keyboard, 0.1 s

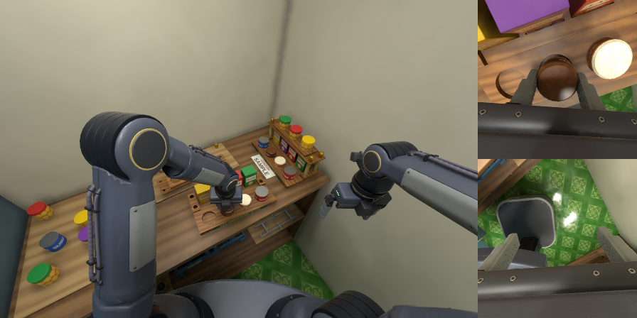R 292 494 254, 0 100 0, 100 0 -1, 110. L -47 666 380, -1 99 13, 100 0 4, 52. Base. Head 1 46. Camera 726, 0 73 69, 100 0 0

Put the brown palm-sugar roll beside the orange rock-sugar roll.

L> f1 x10
